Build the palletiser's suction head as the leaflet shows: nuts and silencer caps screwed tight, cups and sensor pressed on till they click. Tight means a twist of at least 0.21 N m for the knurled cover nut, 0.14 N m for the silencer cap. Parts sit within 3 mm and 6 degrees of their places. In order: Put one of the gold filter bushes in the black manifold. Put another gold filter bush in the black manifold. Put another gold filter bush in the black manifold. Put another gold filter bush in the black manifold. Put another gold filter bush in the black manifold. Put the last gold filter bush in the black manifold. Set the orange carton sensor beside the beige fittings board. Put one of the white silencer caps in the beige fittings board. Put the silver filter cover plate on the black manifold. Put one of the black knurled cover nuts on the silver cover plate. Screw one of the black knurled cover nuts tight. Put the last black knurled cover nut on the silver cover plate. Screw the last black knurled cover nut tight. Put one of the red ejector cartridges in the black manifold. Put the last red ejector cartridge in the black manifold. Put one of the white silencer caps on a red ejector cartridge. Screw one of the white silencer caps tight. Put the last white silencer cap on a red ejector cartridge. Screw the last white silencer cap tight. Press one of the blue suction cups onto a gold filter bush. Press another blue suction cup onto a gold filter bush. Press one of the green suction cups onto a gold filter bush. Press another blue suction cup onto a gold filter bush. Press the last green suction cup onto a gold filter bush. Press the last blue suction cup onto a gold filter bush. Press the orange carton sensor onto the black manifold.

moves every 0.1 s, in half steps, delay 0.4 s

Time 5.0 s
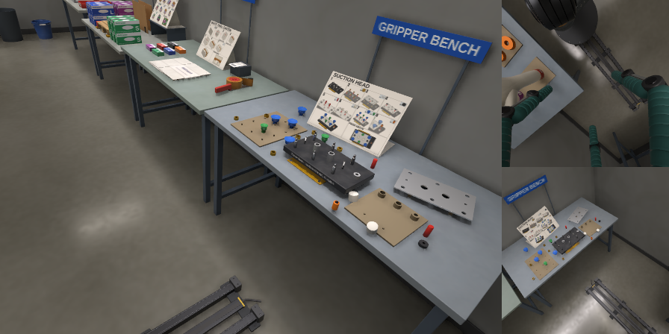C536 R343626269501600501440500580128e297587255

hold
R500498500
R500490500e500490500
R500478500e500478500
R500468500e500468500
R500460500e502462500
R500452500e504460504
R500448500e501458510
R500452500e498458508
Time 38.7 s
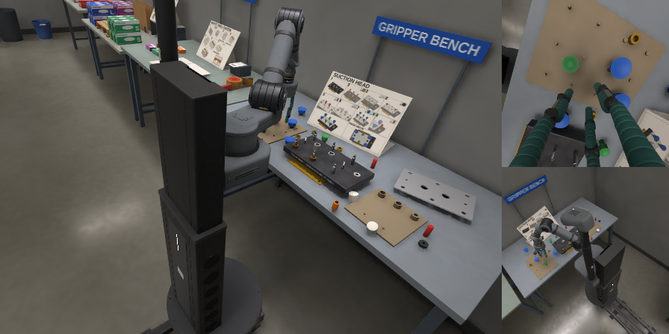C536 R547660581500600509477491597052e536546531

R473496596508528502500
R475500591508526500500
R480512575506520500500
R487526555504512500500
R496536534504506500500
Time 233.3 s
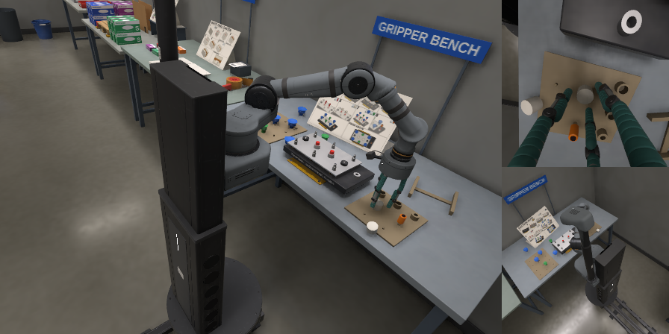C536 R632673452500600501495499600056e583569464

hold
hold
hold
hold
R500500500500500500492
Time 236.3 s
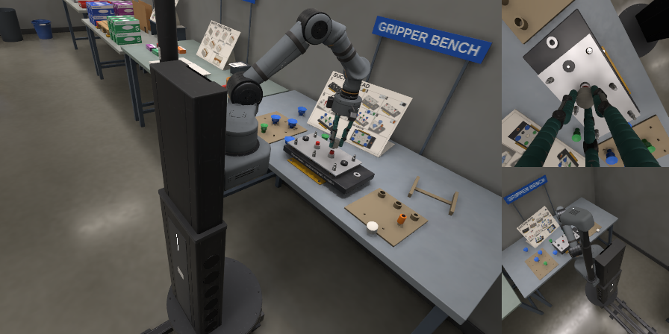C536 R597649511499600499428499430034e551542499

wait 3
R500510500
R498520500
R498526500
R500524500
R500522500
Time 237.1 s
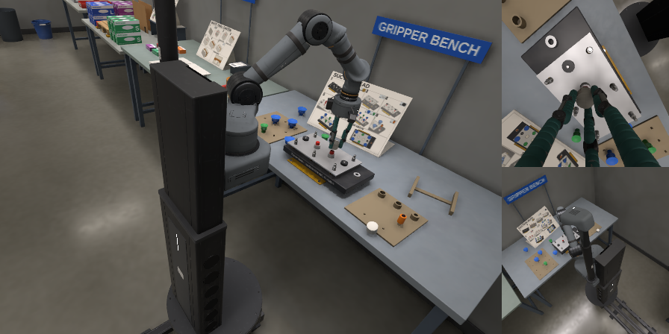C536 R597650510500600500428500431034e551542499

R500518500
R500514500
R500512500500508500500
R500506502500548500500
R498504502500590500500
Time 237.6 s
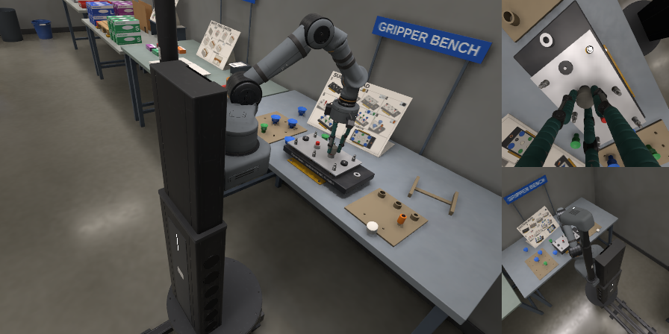C536 R597656510499600500428500431034e554545500

R498504502500610500500e490510501
R496504500500614500500
R496504500500614500500
R498504498500614502500
R498504498502614502500
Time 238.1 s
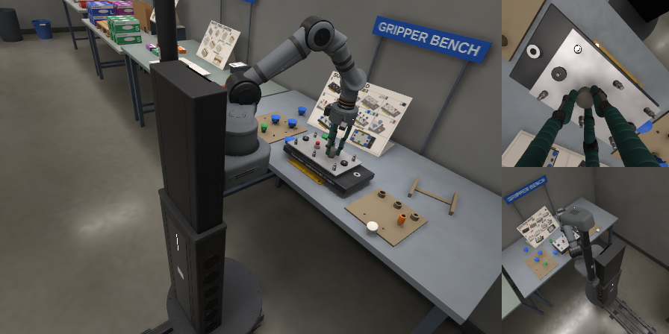C536 R597658511500600500409500460034e554547500

R500504498500616500500e490512499
R500504498500616502500
R502504500502614500500
R502504500500614500500
R500504502500614500500
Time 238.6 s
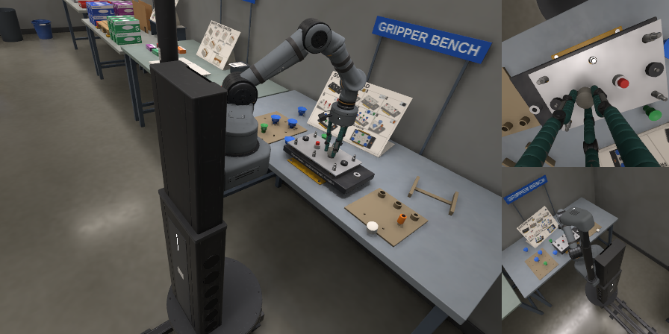C536 R597658510500600500421500561034e552548500

R500504502502616500500
R498504502502614500500e490512499
R498504502500614500500
R496504500500616500500
R496504500500614500500
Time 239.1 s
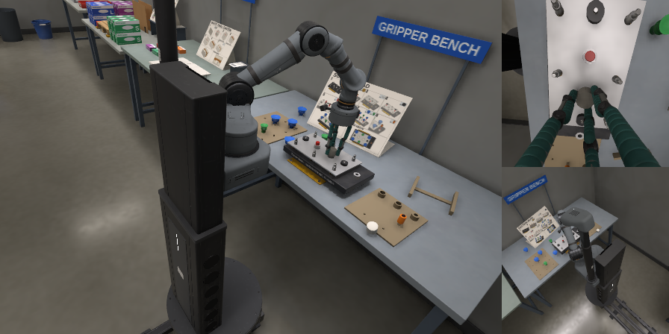C536 R597658510500600500518500598034e551551500

R496504498500614500500
R498504498500614500500
R500504498500616500500
R500504498500616500500
R500504500500616500500
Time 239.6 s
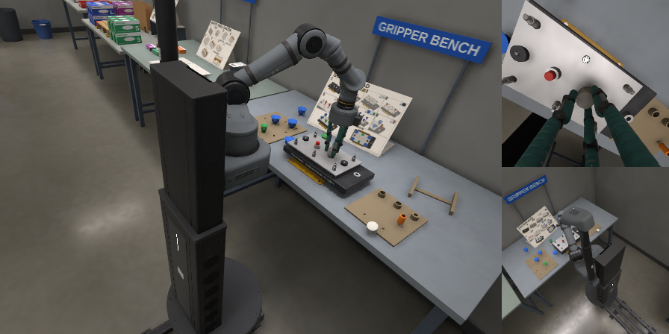C536 R597658510500600500595500530034e549553500

R500504500500614500500
R498504500500606500500
R498504500500566500500
R498504500500524500500
Re496514498
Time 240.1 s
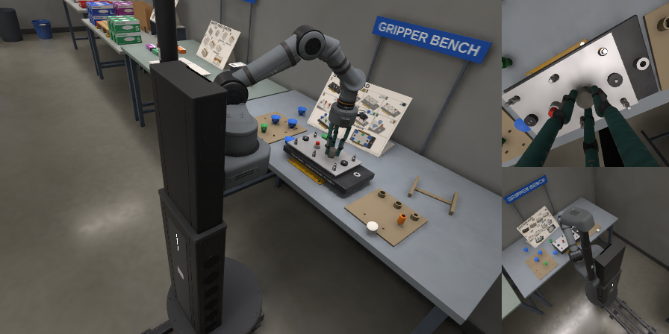C536 R597658510500600499571499430034e549554500

hold
hold
R498504500500500502514
R498504500500492500509
R498502500500452500500e498502500
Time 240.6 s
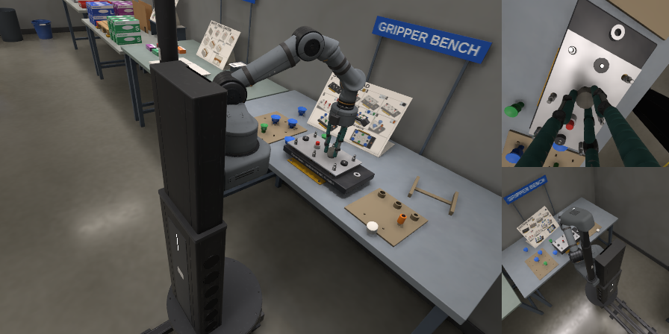C536 R597658510500600499528499404034e548555500

R500498500500408500500
R502498500500388500500
R502500500500386500500
R500500500500384500500
R498500500500384500500e500496500
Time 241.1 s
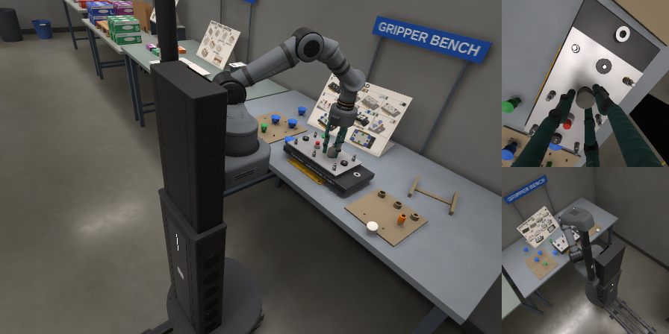C536 R597659511500600499543499410043e548555500

R500500500502386500500
R500500500500386500500
R502500500500386500500
R502500500500384500500
R500500500500386500500
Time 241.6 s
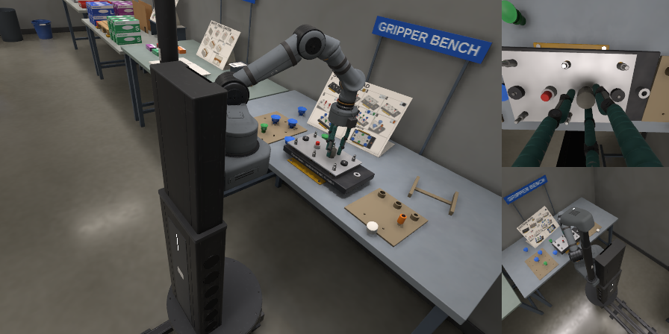C536 R597659511500600499600500496043e549553500

R498500500500388500500e502498500
R500500500500386500500
R500500500500384500500
R502500500500386500500
R500500500500386500500
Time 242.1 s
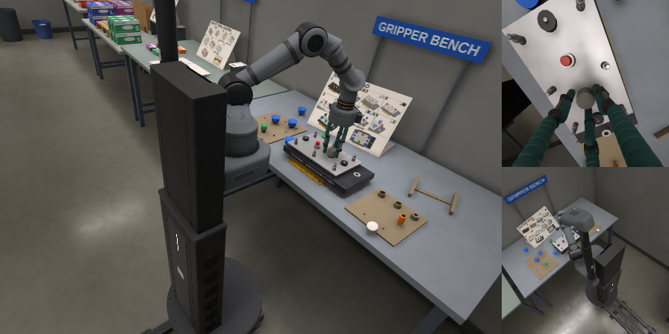C536 R597659511501600500549500587043e550551500

R498500498500386502500e508500500
R500500500500386500500
R500500500500384500500
R500500500500386500500
R500500500500386500500
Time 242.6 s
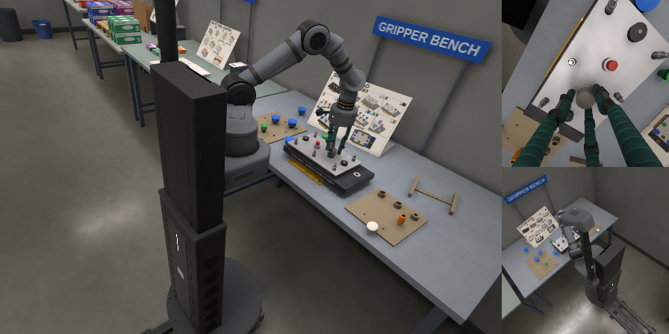C536 R597659511501600500445500584043e552549500

R500500500500384500500
R500500500500384500500
R500500500500386500500e500496500
R500500500500386500500
R498500500500394500486
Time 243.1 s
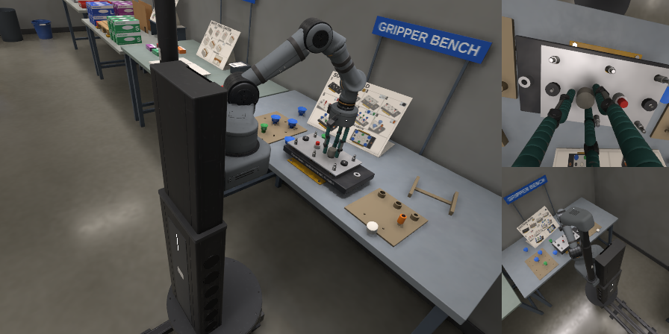C536 R597659511500600500401500490043e553548500

R502500500500434500500
R502500500500486500500
R500500500500548500500
R498500500500596500500
R498500500500614500493
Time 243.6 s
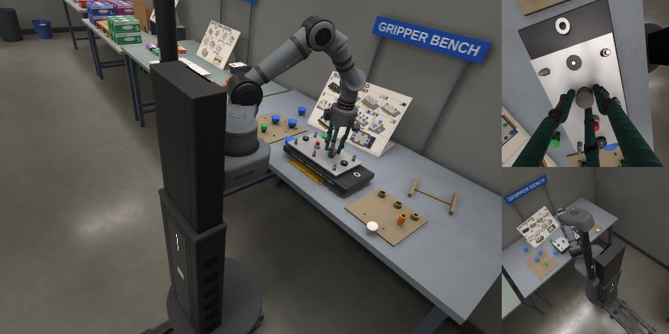C536 R597659511500600500462500407041e555546500

R498500500500616500500e488510501
R498500500500618500500
R498500500500618500500
R498500500500616502500
R498500500500616502500
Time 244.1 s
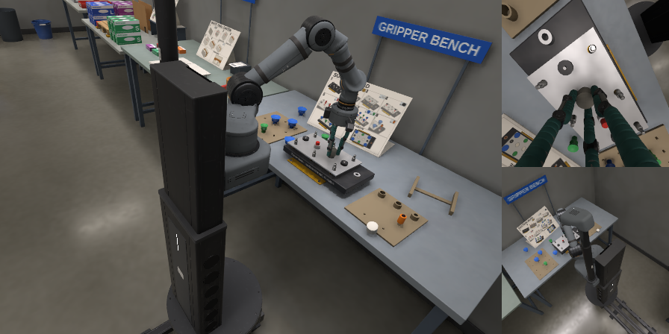C536 R597659511500600500423500436034e555547500

R498500500500616500500
R498500500500618500500e492510500
R498500500502618502500
R498500500502616500500
R498500500500616500500
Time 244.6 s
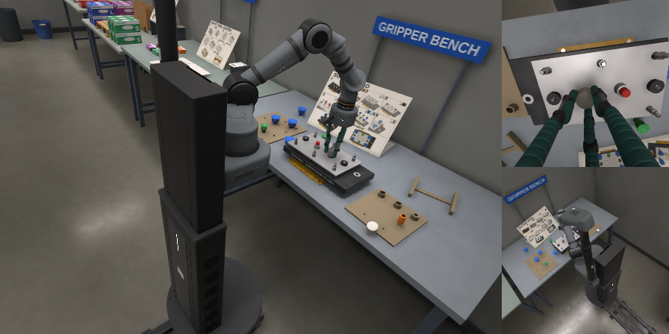C536 R597659511500600500409500541034e553549500

R498500500500616502500e496512500
R498500500502616500500
R498500500500616500500
R498500500500616500500
R498500500500616500500
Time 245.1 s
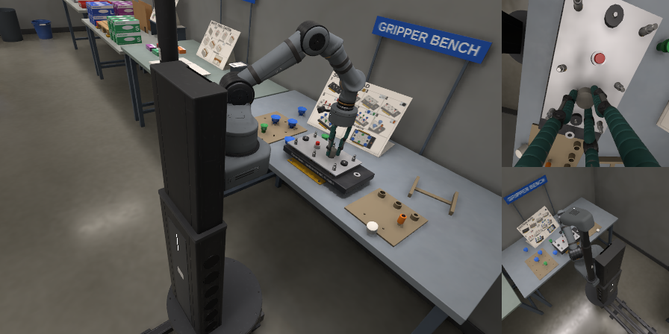C536 R597659510500600500497500600034e551550500

R498500500500618500500
R498500500500618500500
R498500500500618500500
R498500500500616500500
R498500500500618500500
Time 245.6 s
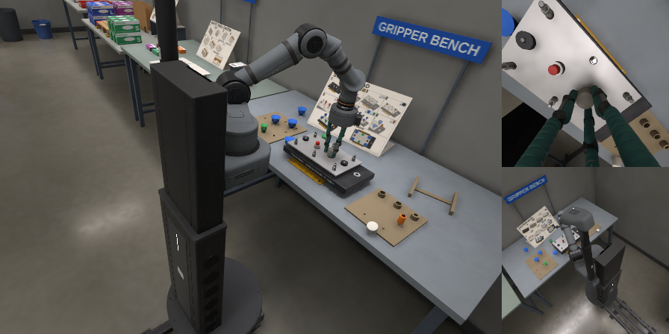C536 R597659510500600500588500547034e550552500

R498500500500616500500
R498500500500616500500
R498500500500608500500
R498500500500568500500
R498500500500524500500
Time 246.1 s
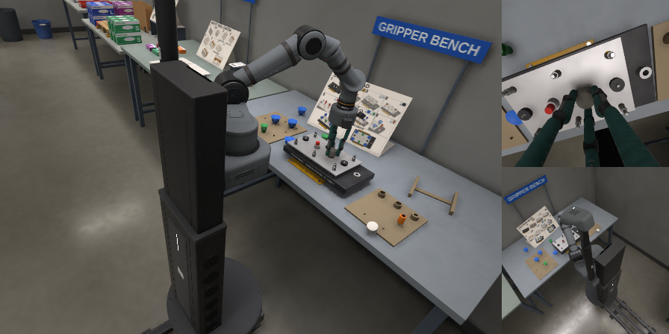C536 R597659510500600499581499441034e549554500

Re494516498
Re492514496
hold
hold
R498500500500498500514
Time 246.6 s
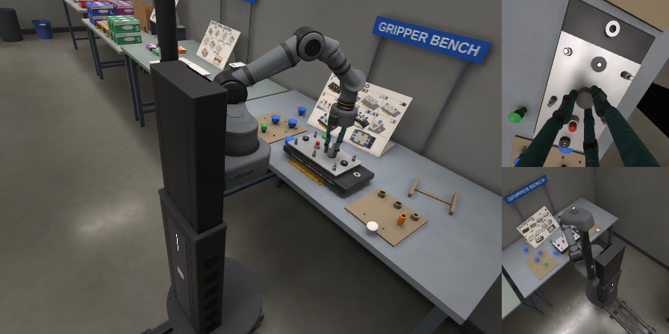C536 R597659510500600499519499402034e549555500

R498500500500490500509
R498500500500450500500
R502500500500406500500
R502500500500386500500
R502500500500384500500
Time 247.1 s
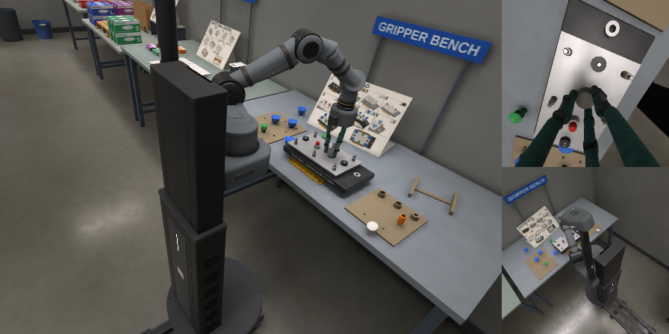C536 R597659510500600499519499402034e548556499

R500500500500382500500
R500500500502384500500e502498498
R502500500502384500500
R500500500500384500500
R500498500500384500500
